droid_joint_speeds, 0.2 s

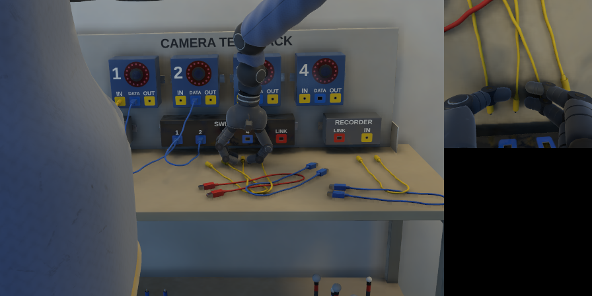R joints 95 44 -125 80 -51 8 45, 891 -419 809, 13 9 -99, 10 99 10, 23, tips 0 -23 159, 15 22 160, -15 22 160. Torso joints 747. Camera -501 -284 1294, 95 -5 -30, -6 -100 -3

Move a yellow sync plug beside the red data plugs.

[-0.03, -0.01, 0.00, -0.02, 0.02, -0.01, -0.01, 0.85, 0.000, 0.000, 0.000, 0.000, 0.000, 0.000, 0.000, 0.000, 0.000, 0.000]
